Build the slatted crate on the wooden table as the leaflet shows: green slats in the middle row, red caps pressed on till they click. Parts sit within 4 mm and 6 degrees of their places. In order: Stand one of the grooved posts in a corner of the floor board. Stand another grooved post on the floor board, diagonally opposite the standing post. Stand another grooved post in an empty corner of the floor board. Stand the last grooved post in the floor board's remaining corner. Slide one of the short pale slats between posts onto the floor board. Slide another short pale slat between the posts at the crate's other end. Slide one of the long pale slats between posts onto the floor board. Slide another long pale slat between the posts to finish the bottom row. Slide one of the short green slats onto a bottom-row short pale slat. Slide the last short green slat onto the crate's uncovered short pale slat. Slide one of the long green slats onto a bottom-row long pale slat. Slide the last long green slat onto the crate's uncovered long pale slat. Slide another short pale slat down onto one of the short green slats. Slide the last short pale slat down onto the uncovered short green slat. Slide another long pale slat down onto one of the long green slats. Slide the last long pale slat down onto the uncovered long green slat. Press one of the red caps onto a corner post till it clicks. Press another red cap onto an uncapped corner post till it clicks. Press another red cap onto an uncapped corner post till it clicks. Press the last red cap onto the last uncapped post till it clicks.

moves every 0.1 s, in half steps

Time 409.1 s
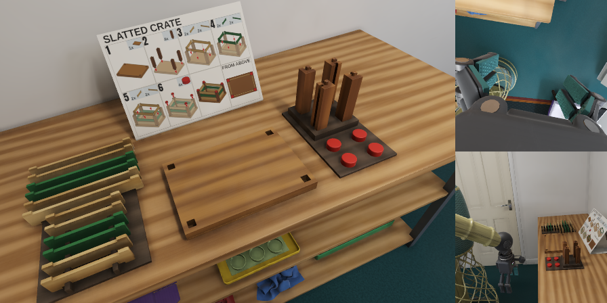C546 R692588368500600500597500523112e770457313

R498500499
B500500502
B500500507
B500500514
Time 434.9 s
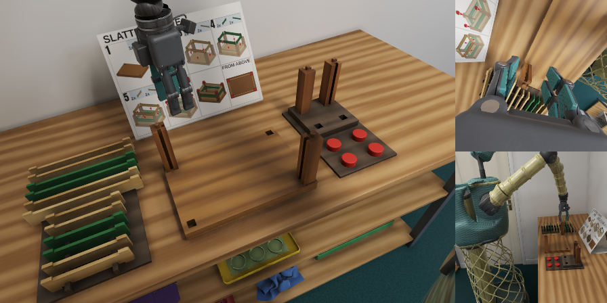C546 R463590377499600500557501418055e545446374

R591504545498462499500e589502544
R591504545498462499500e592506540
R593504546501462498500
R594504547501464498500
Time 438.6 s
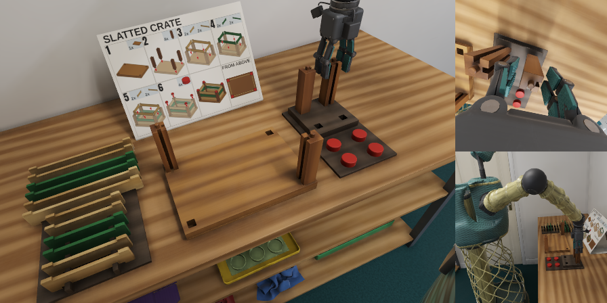C546 R558607426500600501592500539055e645474390

hold
hold
R500500497500500500460
R500500497500500500460
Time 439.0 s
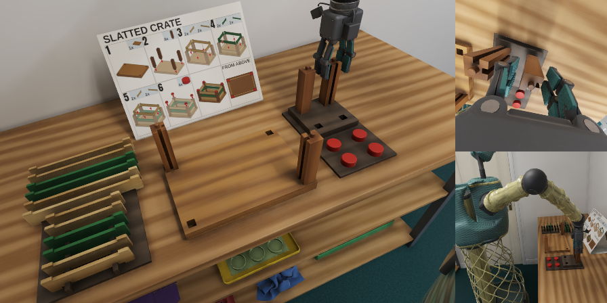C546 R558608426500600501592500539054e645474390

R500498500500500500460
R500498500500500500460
hold
hold
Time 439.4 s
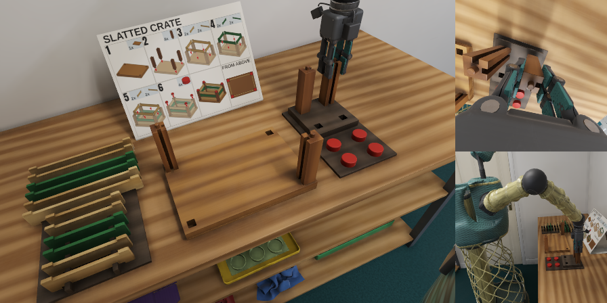C546 R558608426500600500592500539031e645474390

hold
hold
R498486499
R500470497
R499448494500504500500
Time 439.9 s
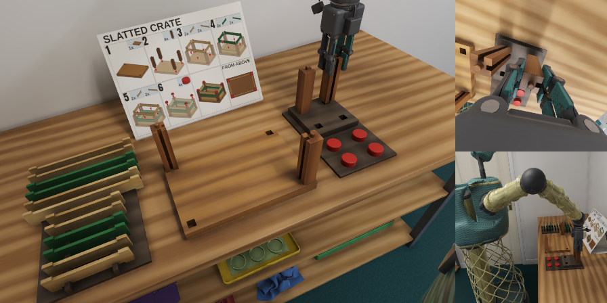C546 R558603426500600500592500539031e646473389

R498434489500508500500
R496442478500520500500
R495464462498532499500e502468484
R493482454498536499500
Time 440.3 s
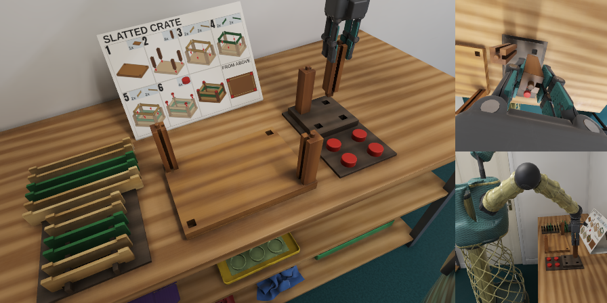C546 R558593420500600501598500522031e650467385

R491492450498536499500
R493498448500536500500
R494500447500536500500
R490500449498536499500
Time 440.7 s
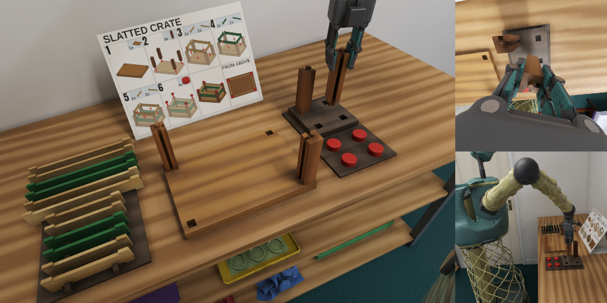C546 R556593408500600501600500494031e648462383

R483498451498536499500
R473498459500536500500
R463500469500536500500
R453500479499536502500
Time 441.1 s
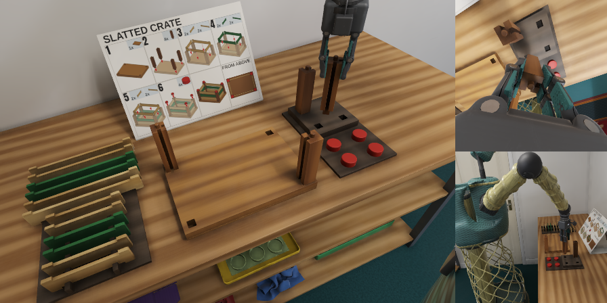C546 R550593400501600501594500466031e640457384

R448500490499536502500
R447500495500538500500
R447500495500538500500
R447500495499536502500
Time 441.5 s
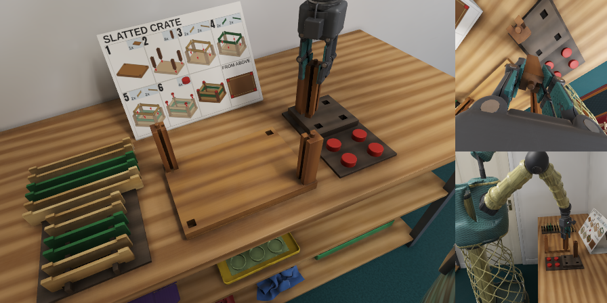C546 R538593399501600500580499441031e626453387

R449500496500536503500
R449500496502536501500
R447500495500536500500
R449500493500536500500
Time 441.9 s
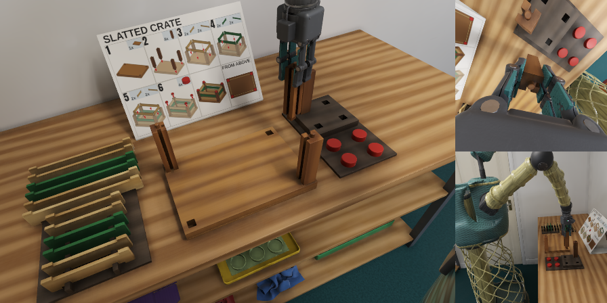C546 R526594398501600500561500420031e612451388

R450500494502534501500
R458500497502530501500
R465500497499524502500e458492497
R475498497499516502500e471492496
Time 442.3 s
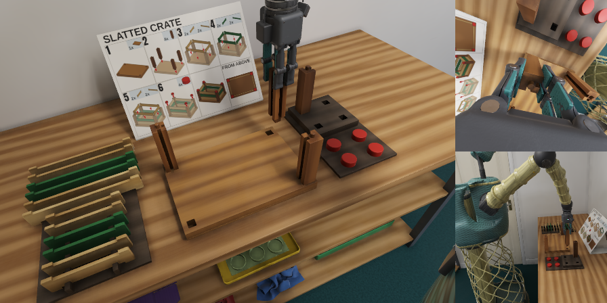C546 R518594398500600500543500409031e600448388

R485498497500510500500e484496498
hold
R500498500500502500500
hold
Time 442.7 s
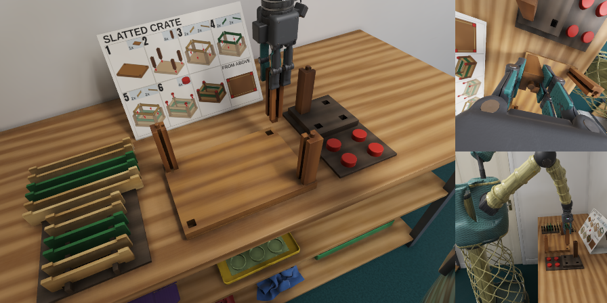C546 R517594397500600500539500408031e598448388

hold
hold
R494508498
R490518497
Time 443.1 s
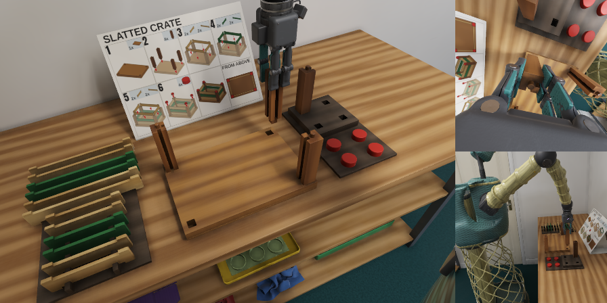C546 R516595397500600500539500408031e597448388

R488530496
R486536495
R491534496
R497528498
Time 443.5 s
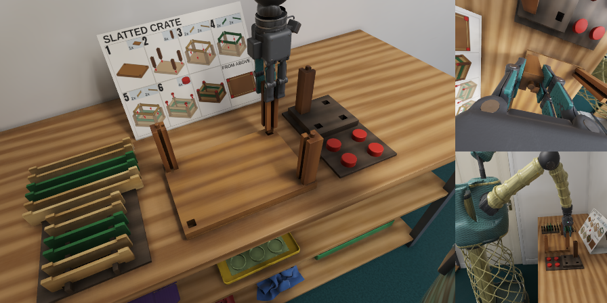C546 R514602397501600500539500408031e591452390

R501526498
R501526498
R500522500
R498516499
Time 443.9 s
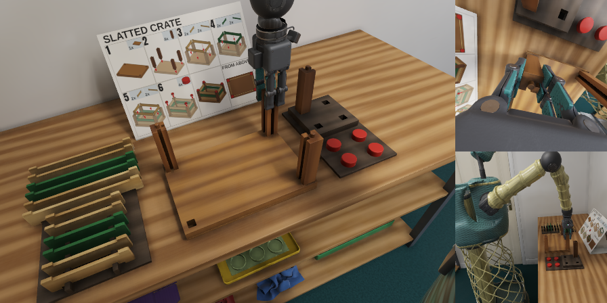C546 R514608397500600500539500408031e588455392

hold
hold
R500502500
hold
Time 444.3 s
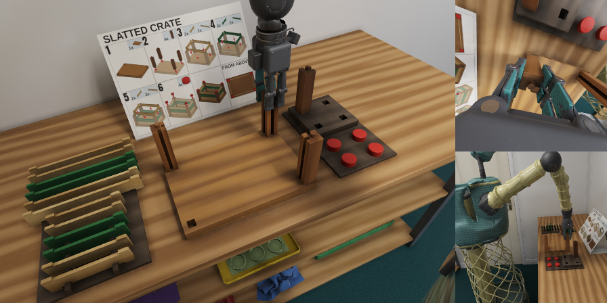C546 R514608397500600501539500408031e588455392

R500502500500500500523
hold
hold
hold
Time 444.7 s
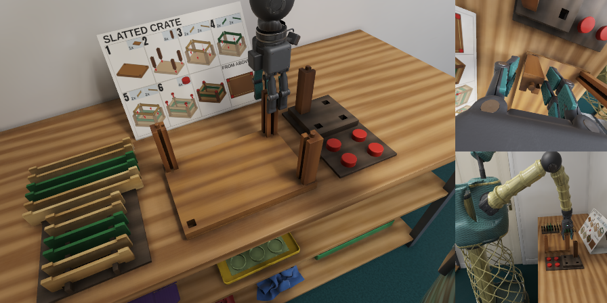C546 R514609397500600501539500408055e588456392

hold
hold
R498490499
R498476499
R500452500e524472487
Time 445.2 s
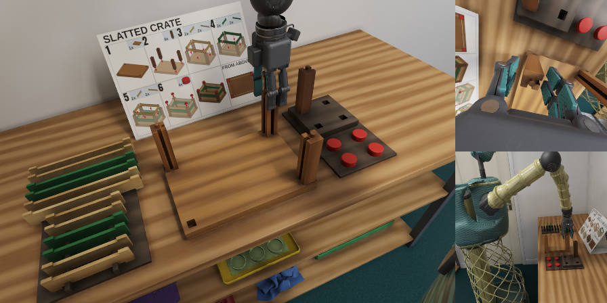C546 R514605397500600501539500408055e589454391

R504434501e537464482
R515426510e555466480
R532432525e572476482
R552458541e580494491
